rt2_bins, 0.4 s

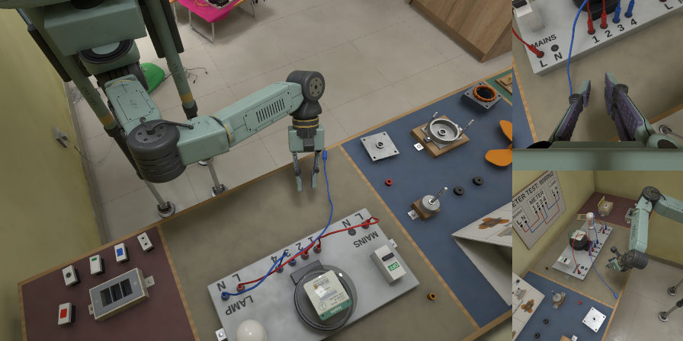R 618 375 93, 58 -15 -80, -32 -95 -6, 24. Base. Camera 958 147 836, -49 13 -86, 33 94 -4

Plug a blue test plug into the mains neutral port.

0 94 168 124 146 184 121 205 128 128 128
